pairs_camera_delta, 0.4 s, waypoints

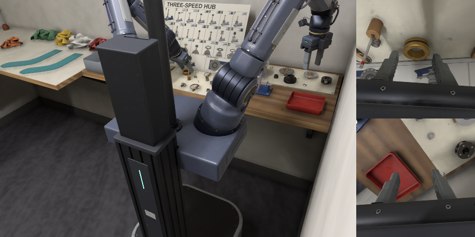R 535 -218 1112, 9 81 58, 89 -33 31, 53. L 44 -255 1420, 44 47 77, -69 -37 62, 56. Base. Camera 1501, -9 -81 -58

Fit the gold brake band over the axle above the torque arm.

R: position x=+0 y=+0 z=+0 | L: position x=+0 y=+8 z=+6 rotation rx=+0.1 ry=+0.0 rz=+0.0 | base forward=+0 left=+0 turn_left=+0.0
